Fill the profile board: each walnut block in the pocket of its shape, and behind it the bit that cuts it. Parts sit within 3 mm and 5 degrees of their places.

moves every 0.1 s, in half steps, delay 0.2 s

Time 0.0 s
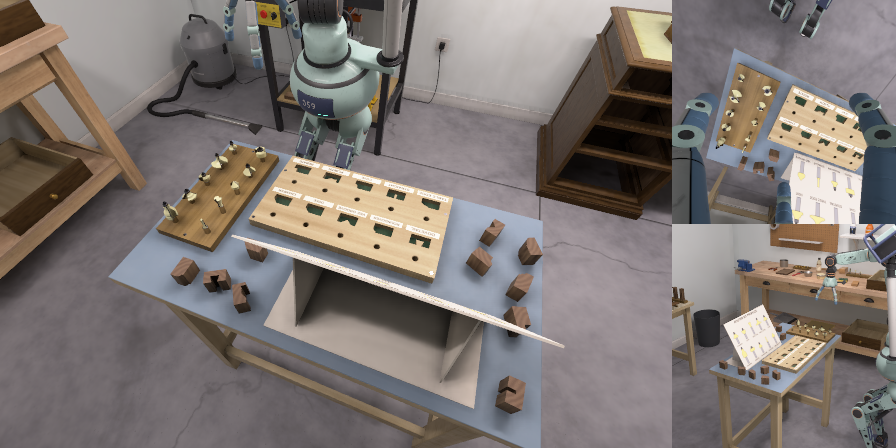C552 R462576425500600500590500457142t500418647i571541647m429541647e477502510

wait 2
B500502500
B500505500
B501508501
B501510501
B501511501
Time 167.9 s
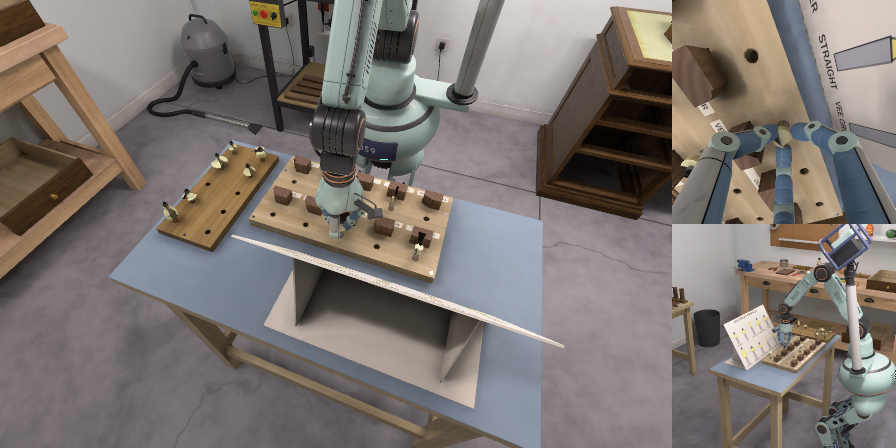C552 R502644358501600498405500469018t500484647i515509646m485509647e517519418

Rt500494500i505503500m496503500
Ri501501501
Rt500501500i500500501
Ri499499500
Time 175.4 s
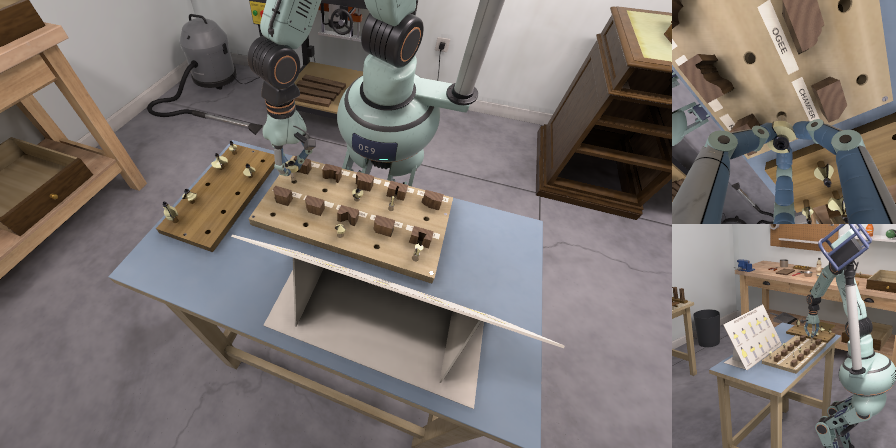C552 R471638400500600499403500476020t500483647i517509646m485509646e511508439

R500504500498500498500
R500508502497500495500
R498508502
R498508502
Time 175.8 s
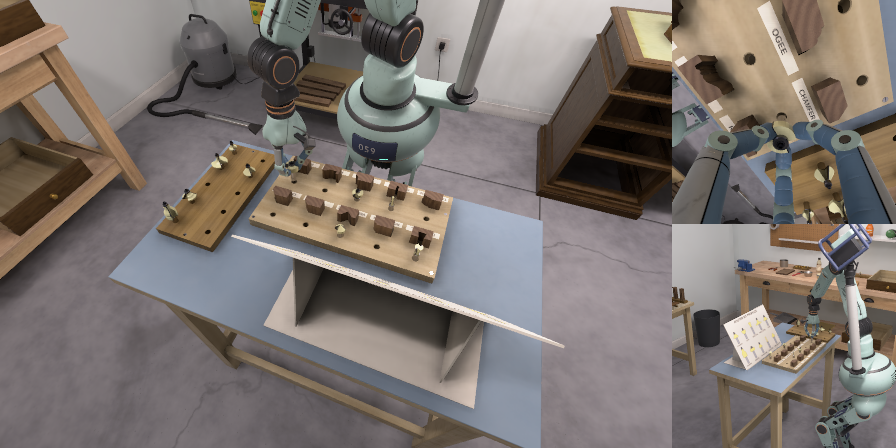C552 R471639400502600498403501476020t500483647i516509646m484509647e510509439

R500508500
R502508500
R502510500
R500512500
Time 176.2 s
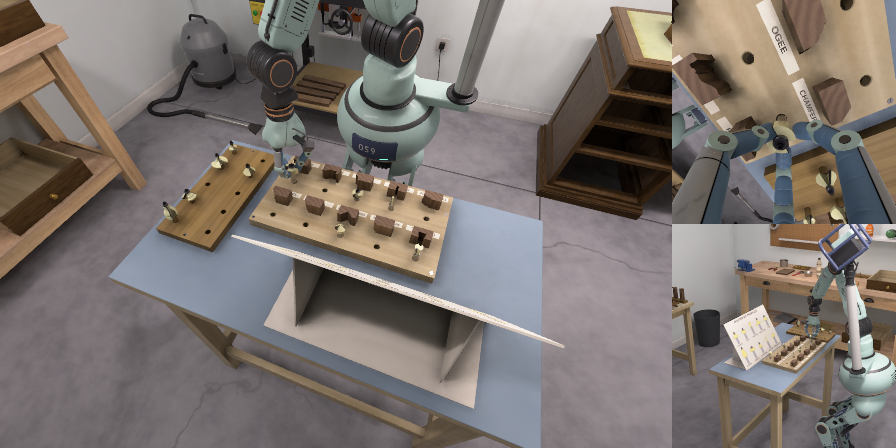C552 R471640400502600498403502476020t500483647i516509646m484509647e509509438

R500512500
R500510500
R500508500
R500508500
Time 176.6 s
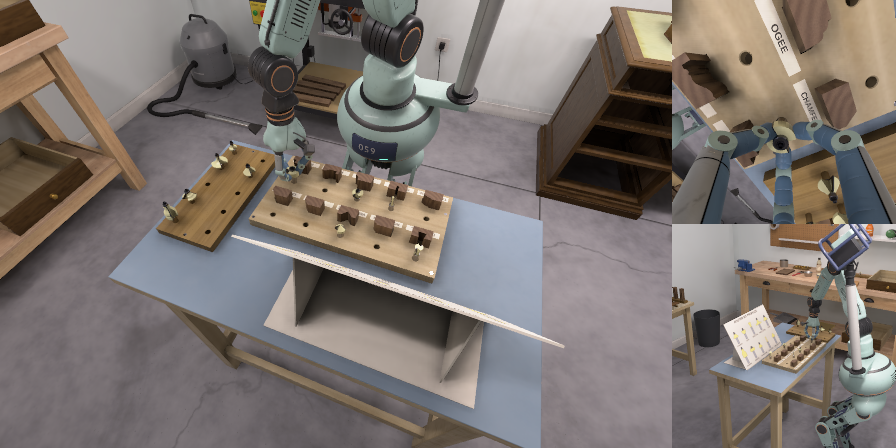C552 R471643400502600498403502476020t500483647i516509646m484509647e508510437

R500508500
hold
hold
R500502500t500509496i491494495m510493495
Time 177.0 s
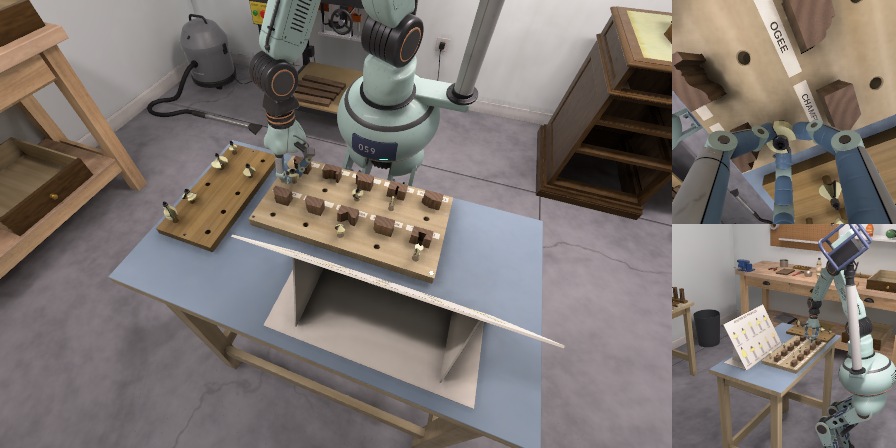C552 R471644400502600498403502476020t500483647i516509646m484509647e507511436

Rt500503499i497498499m503497499
Rt500499500i501501500m499500500
Rt500497500i503502500m497501500
Rt500495500i504503500m496502500
Rt500488499i510506500m491506499
Ri507504500m493505499
Rt500493500i504502500m495503500
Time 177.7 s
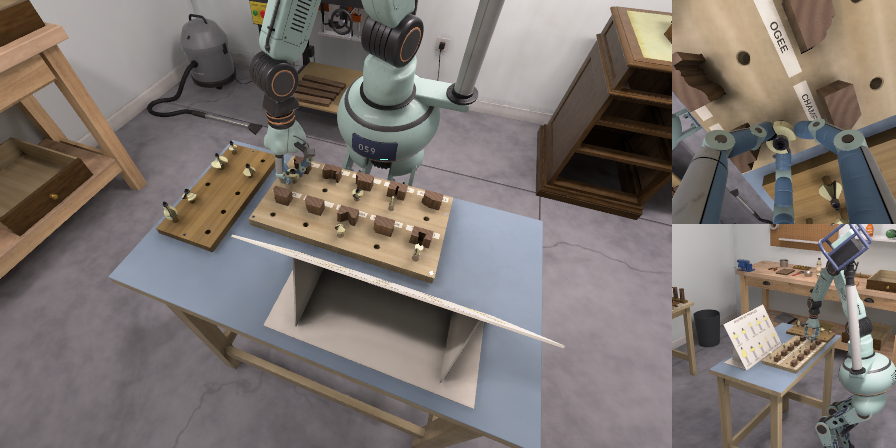C552 R471645400502600498403502476028t500479647i520511646m481510647e507511436

Rt500499500
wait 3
R500494500
R500488500
R500480502
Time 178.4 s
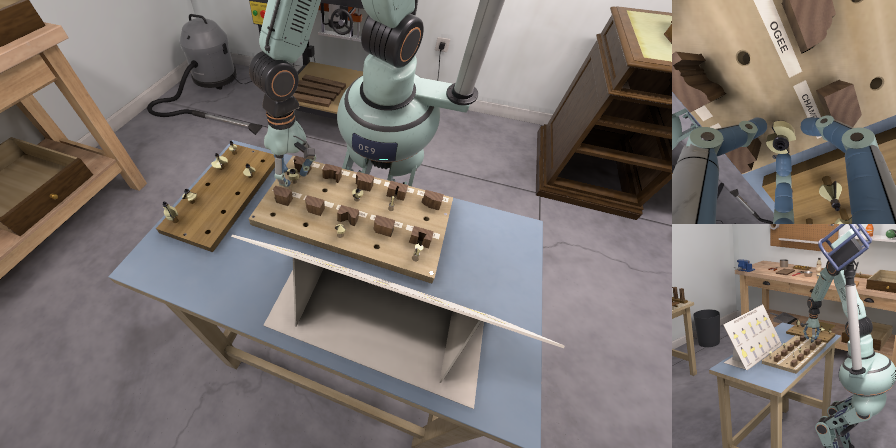C552 R471645400502600498403502476042t500471646i525514646m474514647e507511436

R500472502
R500464500
R498462500t500505500i497498500m505498500
R483466503500498500500
